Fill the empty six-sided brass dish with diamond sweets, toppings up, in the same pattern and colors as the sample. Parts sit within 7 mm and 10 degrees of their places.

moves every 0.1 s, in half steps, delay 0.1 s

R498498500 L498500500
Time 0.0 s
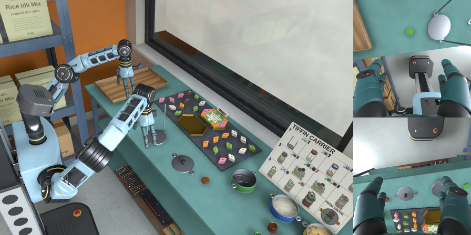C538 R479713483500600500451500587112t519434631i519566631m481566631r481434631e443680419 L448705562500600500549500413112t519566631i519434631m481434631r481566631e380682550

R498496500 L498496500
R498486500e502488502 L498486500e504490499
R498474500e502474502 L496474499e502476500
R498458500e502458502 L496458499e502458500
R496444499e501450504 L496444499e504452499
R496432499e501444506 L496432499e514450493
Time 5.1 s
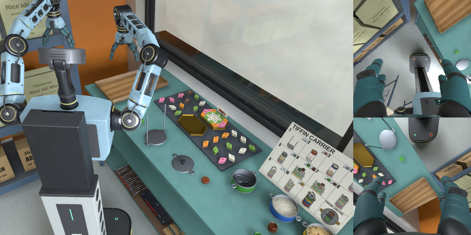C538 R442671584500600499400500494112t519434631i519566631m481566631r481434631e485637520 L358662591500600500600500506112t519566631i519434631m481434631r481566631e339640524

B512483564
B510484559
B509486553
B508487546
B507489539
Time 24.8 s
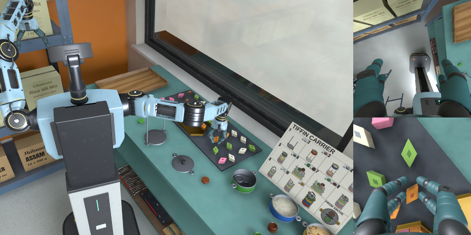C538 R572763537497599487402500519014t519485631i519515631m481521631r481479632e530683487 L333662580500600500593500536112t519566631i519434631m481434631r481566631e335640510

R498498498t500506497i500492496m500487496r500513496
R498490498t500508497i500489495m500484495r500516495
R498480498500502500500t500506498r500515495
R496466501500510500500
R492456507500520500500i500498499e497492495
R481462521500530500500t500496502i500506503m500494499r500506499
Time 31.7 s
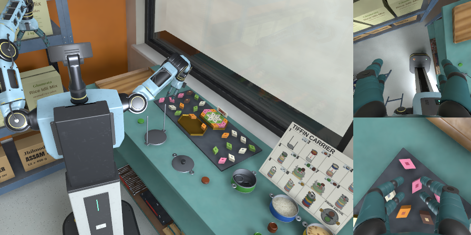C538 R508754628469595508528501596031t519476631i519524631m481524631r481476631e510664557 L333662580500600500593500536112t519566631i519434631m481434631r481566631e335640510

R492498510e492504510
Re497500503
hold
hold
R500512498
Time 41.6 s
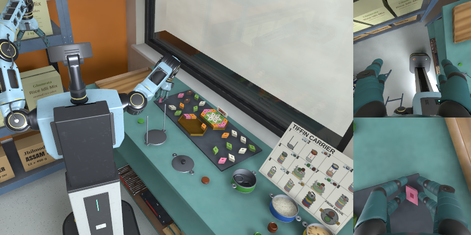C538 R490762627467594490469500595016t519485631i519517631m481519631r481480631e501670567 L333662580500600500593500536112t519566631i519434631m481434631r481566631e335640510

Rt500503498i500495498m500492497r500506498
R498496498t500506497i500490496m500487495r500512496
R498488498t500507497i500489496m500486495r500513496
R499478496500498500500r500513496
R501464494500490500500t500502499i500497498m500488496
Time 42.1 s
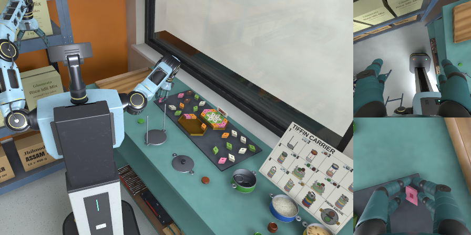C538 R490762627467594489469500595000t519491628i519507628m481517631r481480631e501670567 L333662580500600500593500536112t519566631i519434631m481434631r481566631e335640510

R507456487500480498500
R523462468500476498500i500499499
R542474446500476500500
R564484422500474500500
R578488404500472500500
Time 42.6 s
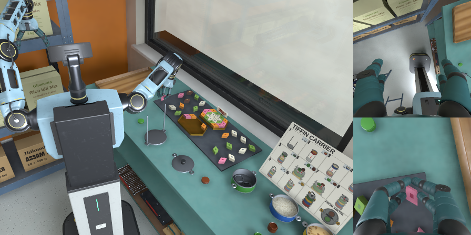C538 R494755622469594486457499590000t519492628i519506627m481518631r481480631e503666563 L333662580500600500593500536112t519566631i519434631m481434631r481566631e335640510

R584488395498470500500
R585490389498468500500
R585492389498468500500
R587494390498468500500
R589494390498468500500
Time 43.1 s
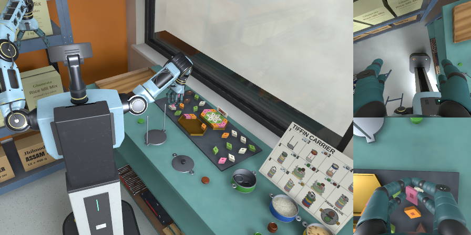C538 R512753601472594481439498579000t519492628i519506627m481518631r481480631e514660550 L333662580500600500593500536112t519566631i519434631m481434631r481566631e335640510

R589496390497470497500
R589496390497468497500
R589498390497468497500
R591498391498468500500
R591502391498470500500
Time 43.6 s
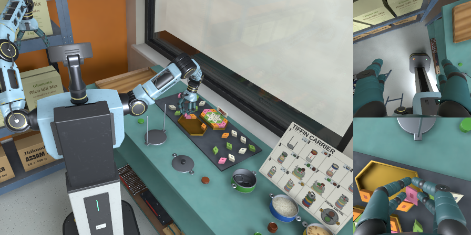C538 R530753579478594475423499564000t519492628i519506627m481518631r481480631e518655538 L333662580500600500593500536112t519566631i519434631m481434631r481566631e335640510

R591502391498470500500
R589502392498470498500
R578502406498472498500
R561502427498478498500
R536500455
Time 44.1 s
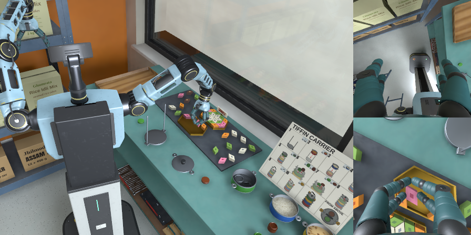C538 R548753559483594471412499547000t519492628i519506627m481518631r481480631e520653530 L333662580500600500593500536112t519566631i519434631m481434631r481566631e335640510

R518498475
hold
R501498496
hold
hold
hold
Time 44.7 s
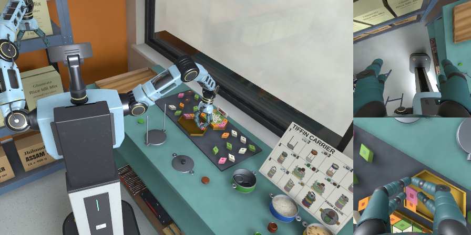C538 R551754555485594469410500544000t519492628i519506627m481518631r481480631e520652528 L333662580500600500593500536112t519566631i519434631m481434631r481566631e335640510

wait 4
R498508498500496500500
R498518498500492500500
R498524498
R500522498
R502518498
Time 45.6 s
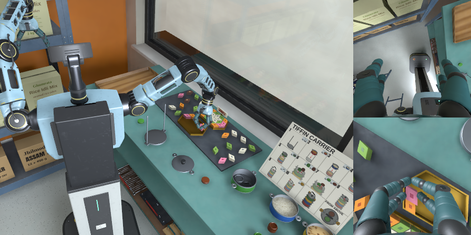C538 R551756555486594469409500541000t519492628i519506627m481518631r481480631e521654529 L333662580500600500593500536112t519566631i519434631m481434631r481566631e335640510

R504512499
R504506499
R504502499
R502504498
R502506498
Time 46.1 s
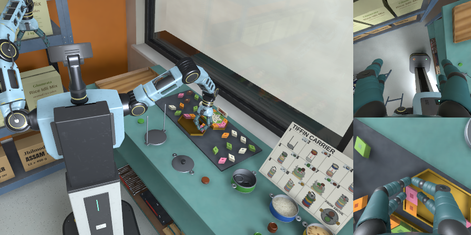C538 R552759555486594469409500541000t519492628i519506627m481518631r481480631e522656530 L333662580500600500593500536112t519566631i519434631m481434631r481566631e335640510

R500510498
R500510498
Rt500496501i500503501m500492497r500509497
Rt500490502i500512503m500500499r500501499
Rt500485503i500517504m500506500r500497500
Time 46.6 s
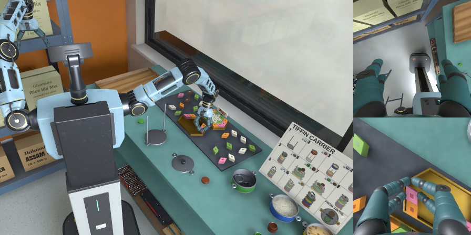C538 R553761555486594469409500541001t519490628i519507627m481518631r481480631e522657531 L333662580500600500593500536112t519566631i519434631m481434631r481566631e335640510

Ri500515503m500506500r500496500
Rm500506501r500496501
Rm500503501r500498501
Rm500501500
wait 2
R499492496
R499484496500502500500
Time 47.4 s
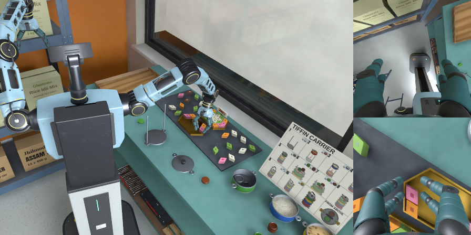C538 R553761555486594469409500541031t519476631i519524631m481524631r481476631e522657531 L333662580500600500593500536112t519566631i519434631m481434631r481566631e335640510

R499472496502510500500
R500466490500518500500
R509468469500520500500
R520476445500516500500
R531482421500514500500
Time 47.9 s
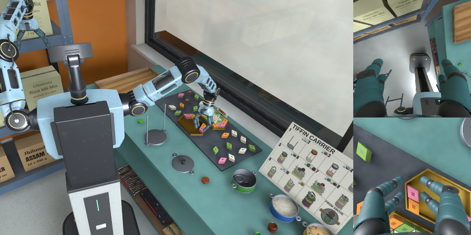C538 R553756554484594470412500547031t519476631i519524631m481524631r481476632e521654529 L333662580500600500593500536112t519566631i519434631m481434631r481566631e335640510

R539486404500514500500
R544490393500514500500
R544494389500514500500e507498457
R545498387500514500500e511506457
R542504390498514500500e513510460
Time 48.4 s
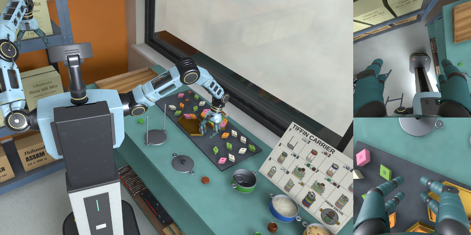C538 R561754536481594472417500556031t519476631i519524631m481524631r481476632e521652521 L333662580500600500593500536112t519566631i519434631m481434631r481566631e335640510

R537506406498512500500
R528506426498508500500
R516502454
R507500475
hold
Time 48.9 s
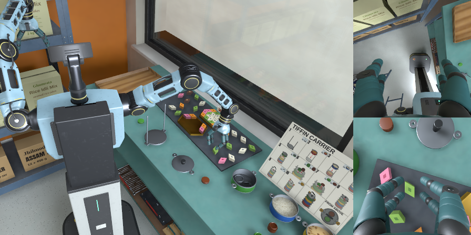C538 R568755518478594474422499562031t519476631i519524631m481524631r481476632e524654515 L333662580500600500593500536112t519566631i519434631m481434631r481566631e335640510

hold
hold
R500514498
R500530498
R498538498
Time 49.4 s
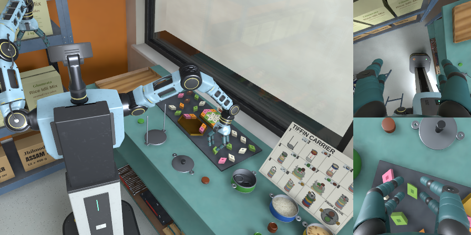C538 R568756517478594473422500562031t519476631i519524631m481524631r481476632e524654515 L333662580500600500593500536112t519566631i519434631m481434631r481566631e335640510

R498534498
R498524498
R498516498t500506500i500495500m500495500r500507499
R498510498t500502500i500498500m500498500r500503499
R500506498t500505499i500493499m500493499r500508498
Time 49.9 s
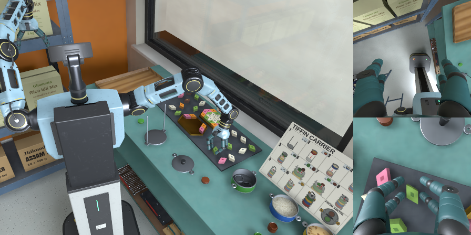C538 R568762517478594473422500562027t519479631i519522631m481523631r481478631e526658516 L333662580500600500593500536112t519566631i519434631m481434631r481566631e335640510

Rt500505500i500496500m500496500r500505500
Ri500496500m500496500
R498500498t500504500i500496500m500501500r500498500
Rt500503500i500496500m500501500r500498500
Rt500501500i500499500m500498500r500502500
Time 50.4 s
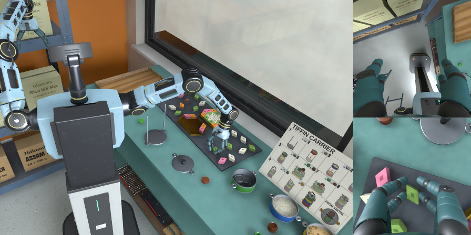C538 R568762517479594473422500562015t519485631i519516631m481521631r481480631e526658516 L333662580500600500593500536112t519566631i519434631m481434631r481566631e335640510

R498498498t500503499i500496499m500492498r500509498
R498490498t500506497i500491496m500487496r500514496
R498480498500498500500t500507497i500489496m500485495r500515495
R498464500500490500500
R497456505500480500500i500496498
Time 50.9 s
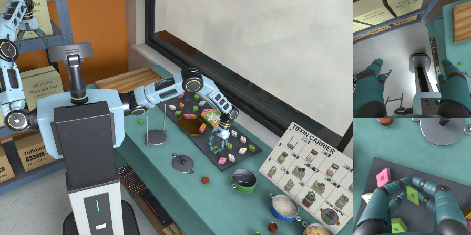C538 R568761517479594473421500562000t519492628i519507628m481520631r481482631e526658516 L333662580500600500593500536112t519566631i519434631m481434631r481566631e335640510

R491462523500470500500i500498499
R484474544500464500500t500499501i500502501m500490497r500510497
R476484562500460500500t500496502i500507503m500495499r500505499
R471488576502456500500t500497501i500504502m500493498r500507498
R470490582502452500500t500502499i500498499m500488496r500513495
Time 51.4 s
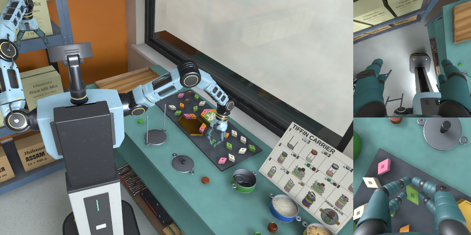C538 R566755524486594469410500543003t519490629i519509629m481520631r481482631e522652517 L333662580500600500593500536112t519566631i519434631m481434631r481566631e335640510

R468490581502452500500t500504498i500494497m500486495r500515494
R468490581500452500500e491494521
R470492583500452500500r500514495
R469494585500450500500i500498499
R469496585502450500500
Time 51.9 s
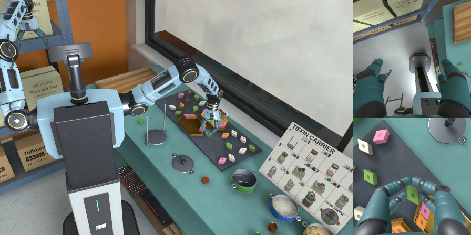C538 R560753542497594466400500510000t519492628i519506627m481520631r481483631e520650522 L333662580500600500593500536112t519566631i519434631m481434631r481566631e335640510

R468496583502450500500t500496502i500506503m500495499r500505499
R469496585502452500500
R469498585502452500500t500498501i500504501m500493498r500507498
R469500585502452500500t500503499i500496498m500487496r500513495
R469502585502452500500t500504498i500493497m500486495r500515495
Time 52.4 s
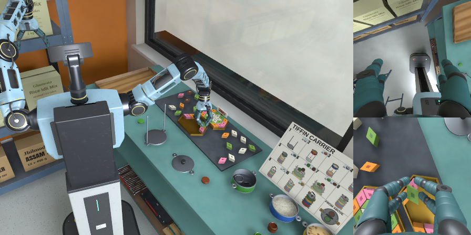C538 R554753560509594467403500475005t519489630i519511629m481520631r481482631e519650528 L333662580500600500593500536112t519566631i519434631m481434631r481566631e335640510

R470502583502452500500m500486495
R471502578500456500500i500497499r500514495
R475502566502462500500
R482502543502474500500t500499501i500502501m500490497r500510497
Rt500496501i500507502m500495498r500505498
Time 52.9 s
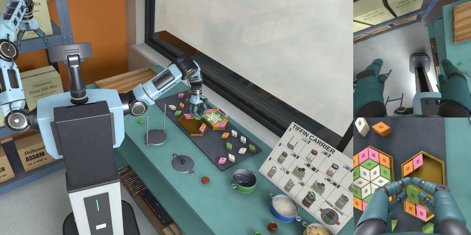C538 R549753576518594471416500446000t519492628i519506627m481520631r481483631e519654535 L333662580500600500593500536112t519566631i519434631m481434631r481566631e335640510

R497498505t500499501i500502501m500490497r500510497
Rt500502499i500496498m500486495r500514495
Rt500504499
R498498498i500496498
R498504498
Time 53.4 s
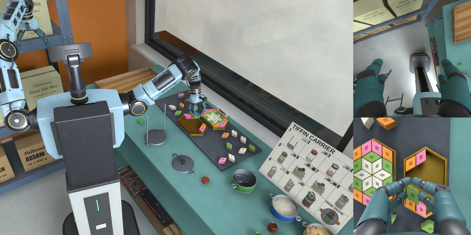C538 R548754578519594472418500443000t519492628i519506627m481520631r481483631e519655536 L333662580500600500593500536112t519566631i519434631m481434631r481566631e335640510

R500512498500502500500t500498500i500502501m500490497r500510496
R500520498t500495501i500506502m500495498r500505498
R502522498t500497501i500504502m500493498r500507498
R500520500t500502499i500498499m500487496r500512495
R500514502t500504499i500494498m500486496r500514495
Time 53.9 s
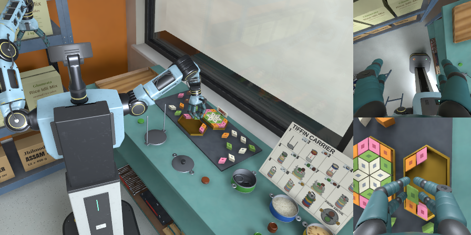C538 R549757578519594472417500444005t519489629i519510629m481520631r481482631e520656537 L333662580500600500593500536112t519566631i519434631m481434631r481566631e335640510

R499508504
R499504504
R500504502i500498499m500486495
R500506502
R500508500
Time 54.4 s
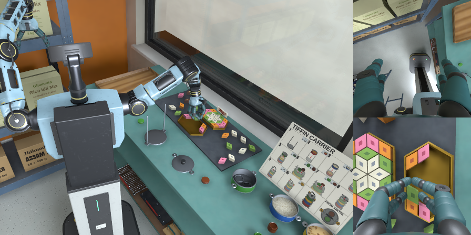C538 R549759579519594472417500444000t519492629i519506627m481520631r481482631e520658538 L333662580500600500593500536112t519566631i519434631m481434631r481566631e335640510

R500508500
R498506498t500500499i500501500m500488496r500512496
R498504498t500494501i500507502m500494498r500505498
Rt500487503i500515504m500502500r500497500
Rt500485503i500517503m500504500r500494500
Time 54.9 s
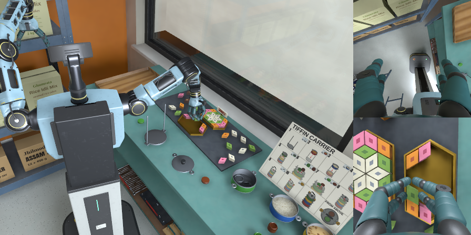C538 R549761580519594472417500444004t519489629i519509628m481520631r481482631e521659539 L333662580500600500593500536112t519566631i519434631m481434631r481566631e335640510

Rm500504500r500494500
Rm500503500
Rr500498500
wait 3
R498490498
R501484496
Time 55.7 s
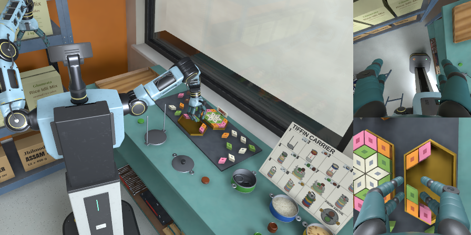C538 R549761580519594472417500444032t519476631i519524631m481524631r481476631e521660539 L333662580500600500593500536112t519566631i519434631m481434631r481566631e335640510

R503472497500492498500
R510466492500482498500
R529470480500478498500
R554478460498482500500
R578488443496484499500
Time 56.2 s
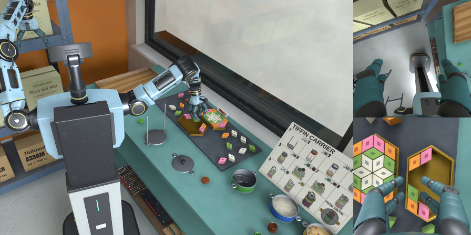C538 R551756579522594474421501438032t519476631i519524631m481524631r481476631e520656536 L333662580500600500593500536112t519566631i519434631m481434631r481566631e335640510

R597490431497484497500
R607490423497482495500
R609490421497482495500
R609490419497482495500
R609492419497482495500
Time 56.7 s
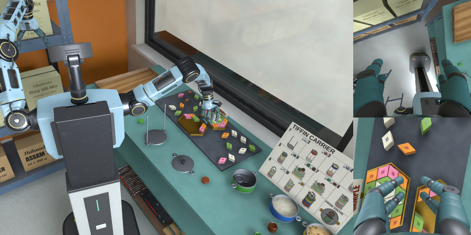C538 R570754566526593475430500429032t519476631i519524631m481524631r481476631e521655530 L333662580500600500593500536112t519566631i519434631m481434631r481566631e335640510

R609494419497482495500
R609496419497482495500
R609498419497482495500
R611498420497482493500
R611500420497482493500
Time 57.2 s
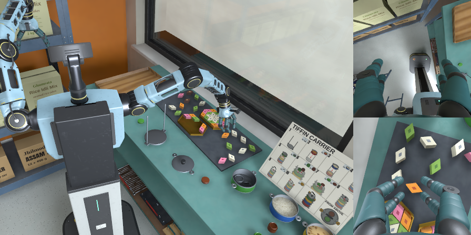C538 R592753550530592476439500421032t519476631i519524631m481524631r481476631e525659524 L333662580500600500593500536112t519566631i519434631m481434631r481566631e335640510

R611500420497482493500
R611502422497482493500
R607504423497482493500
R592504432497484493500
R573502448497488495500
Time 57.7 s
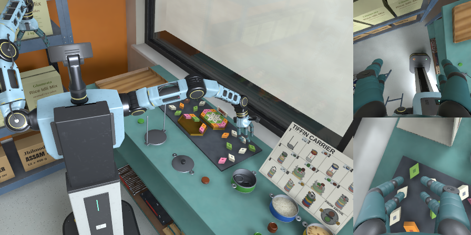C538 R615754534536591479449500414032t519476631i519524631m481525631r481476631e531671519 L333662580500600500593500536112t519566631i519434631m481434631r481566631e335640510

R546498469499492496500
hold
hold
hold
hold
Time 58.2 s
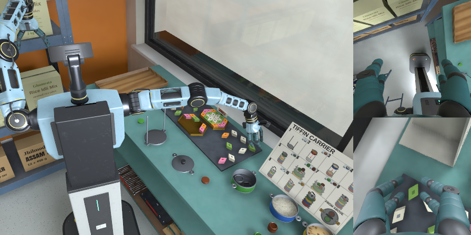C538 R625754528538590480454500411032t519476631i519524631m481525631r481476631e533680519 L333662580500600500593500536112t519566631i519434631m481434631r481566631e335640510

hold
R499514496
R497530495
R497538495
R497534497
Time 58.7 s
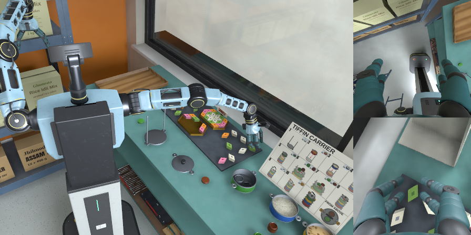C538 R625757527539590480454500411032t519476631i519524631m481525631r481476631e534682519 L333662580500600500593500536112t519566631i519434631m481434631r481566631e335640510

R498524498
R498514498t500507500i500495500m500494500r500506500
R498510500t500503500i500498500m500498500r500502500
Rt500505498i500493498m500493498r500508498
Rt500506500i500496500m500495500r500505500
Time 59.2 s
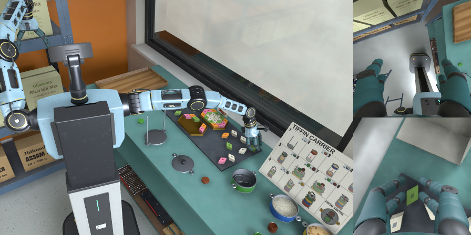C538 R625762527539590480454500411026t519480631i519522631m481522631r481479631e534685520 L333662580500600500593500536112t519566631i519434631m481434631r481566631e335640510

R498500498t500505500
Ri500498501m500501500r500499500
Rt500503500i500497501m500502500
Rt500502500i500496500
R498496498t500499500i500498500m500499500r500501500
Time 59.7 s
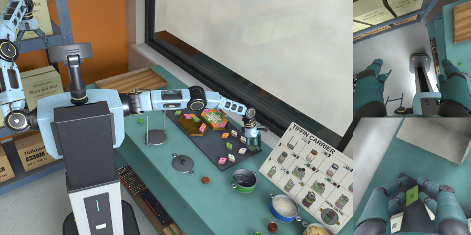C538 R625762527539590480454500411014t519486631i519517631m481521631r481479631e534686520 L333662580500600500593500536112t519566631i519434631m481434631r481566631e335640510

R497488497t500503499i500496499m500493499r500507499
R497478497500502500500t500506498i500491497m500488497r500511497
R495464497500510500500t500509497i500488495m500485495r500514495
R488458499500518500500i500491496
R466462513500522500500t500503499
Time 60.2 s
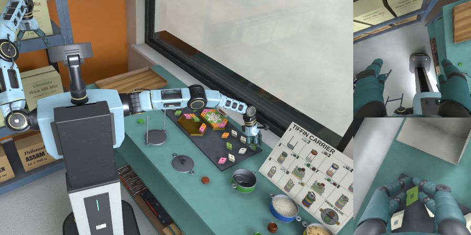C538 R625759527538590479452500412000t519493629i519507628m481519631r481482631e534684520 L333662580500600500593500536112t519566631i519434631m481434631r481566631e335640510

R440474530500520500500t500499500i500501500m500491497r500509497
R412482548500518500500t500496501i500506502m500496499r500504499e477412501
R393484561500518500500
R381486568502518500500t500501500i500499500m500491497r500509497
R376488571502520502500t500504498i500493497m500486495r500513495
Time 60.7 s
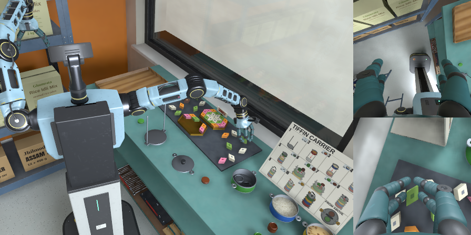C538 R611754535536590474440500420005t519490629i519511629m481520631r481481631e530670521 L333662580500600500593500536112t519566631i519434631m481434631r481566631e335640510

R376492571502520502500i500493497
R377494570500520502500t500502499r500513496
R377496570500520502500t500499501i500501501m500491497r500509498
R377498570502520502500t500496502i500506502m500496499r500504499
R377498570502520502500
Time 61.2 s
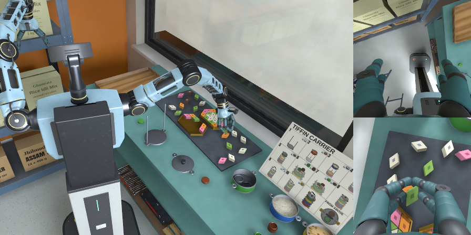C538 R586752550532589469430501429000t519492629i519507628m481519631r481481631e523656527 L333662580500600500593500536112t519566631i519434631m481434631r481566631e335640510

R377500570502520502500t500501500i500500499m500491497r500509497e480484526
R377502568499520504500t500505498i500494497m500486495r500514495
R379502566500520502500
R396502557502518502500t500502499i500495499
R419502544502514502500r500513496
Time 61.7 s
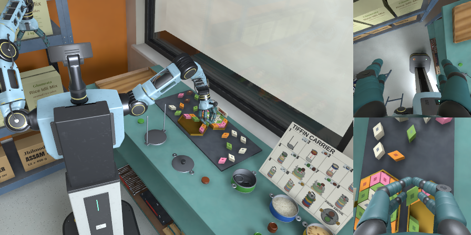C538 R561753564528589465421501439000t519493628i519507627m481519631r481482631e518652533 L333662580500600500593500536112t519566631i519434631m481434631r481566631e335640510

R449500526502510502500t500496502i500505503m500496499r500504499
R475500511
Rt500498500i500503501m500493498r500506498
Rt500503498i500496498m500488496r500512496
Rt500505498i500493497m500486496r500513496
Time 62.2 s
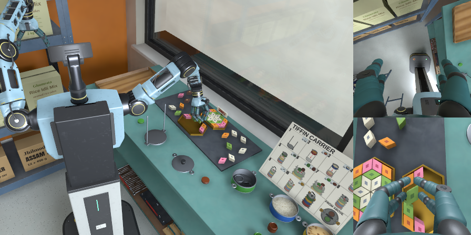C538 R553753569525590464418500443004t519490630i519510629m481519631r481481631e517652536 L333662580500600500593500536112t519566631i519434631m481434631r481566631e335640510

Rr500513495
R498504498t500502499i500497498
R502512498500498500500t500499500i500501500m500491497r500509497
R503520497t500496502i500506502m500496499r500504499
R503522497i500505502
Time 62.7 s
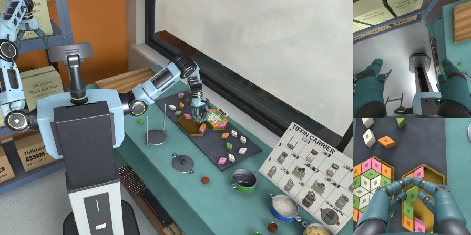C538 R553754569525590464418500443000t519492628i519507628m481519631r481481631e517653536 L333662580500600500593500536112t519566631i519434631m481434631r481566631e335640510

R502518498t500500501i500499500m500491497r500509497
R504512499t500504498i500493497m500486495r500514495
R508506502i500493497
R508504502i500496498
R508500502
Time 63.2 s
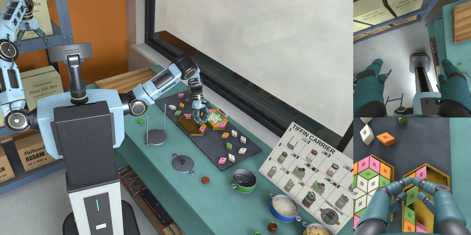C538 R554758569525590464418500443000t519493629i519506627m481519631r481481631e518655537 L333662580500600500593500536112t519566631i519434631m481434631r481566631e335640510

R506500499t500496502i500506503m500496499r500504499
Rt500495502i500507503r500503499
Rt500491502i500511503m500500499r500500499
Rt500488501i500513502m500503500r500497500
Rt500488501i500512501m500504500r500496500
